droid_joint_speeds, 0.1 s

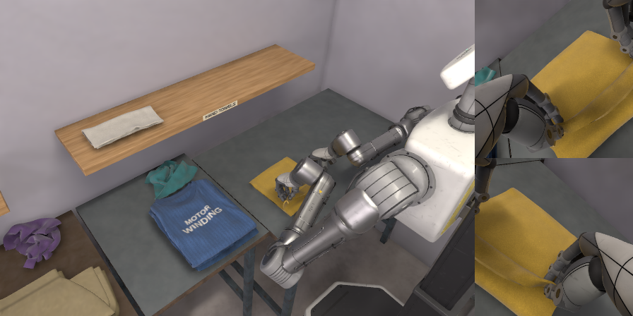R joints 35 40 -75 122 13 -82 81, 483 -90 56, -13 -1 -99, 99 12 -13, 1, tips 18 46 132, 24 63 135, 7 62 135, -11 58 132. L joints 19 29 -58 121 4 -90 64, 471 91 56, -13 0 -99, -99 6 13, 0, tips 18 -47 132, 24 -63 136, 7 -60 135, -11 -56 131. Torso joints 813. Base. Camera -146 858 1139, 57 -47 -67, -63 -77 0

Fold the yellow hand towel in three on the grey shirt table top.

[0.08, -0.05, 0.04, -0.22, 0.32, 0.10, -0.11, 1.00, 0.000, 0.000, 0.000, 0.000, 0.000, 0.000, 0.000, 0.000, 0.000, 0.000, -0.018, 0.000, 0.14, -0.01, 0.01, -0.20, 0.23, 0.07, -0.01, 1.00, 0.000, 0.000, 0.000, 0.000, 0.000, 0.000, 0.000, 0.000, 0.000, 0.000, 0.010, 0.000, -0.003, 0.000, 0.000, 0.00]
